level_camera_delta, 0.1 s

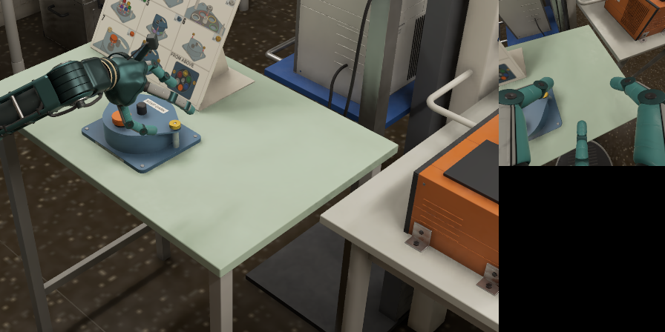R -143 894 1342, 67 69 29, 3 36 -93, 99, tips 0 -58 152, 50 29 152, -50 29 152. Base. Camera 1979, 1 61 79, 100 -1 0

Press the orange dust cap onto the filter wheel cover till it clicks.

R508495491503501495501t500500500i500500500m500500500 B500500500
